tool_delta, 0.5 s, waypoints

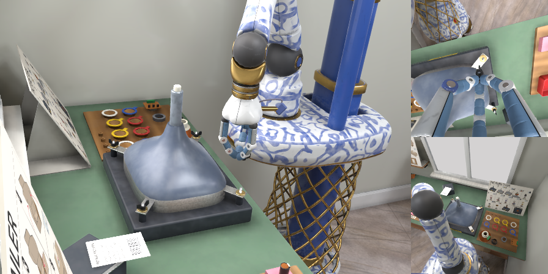R 118 537 975, 1 100 1, -36 1 -93, 0, tips 0 -8 146, 7 4 147, -5 3 145. Base. Camera 711, 4 46 89, 100 -8 0

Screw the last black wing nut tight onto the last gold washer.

R505511551499500500500t500511494i488488491m507496496 B500500500
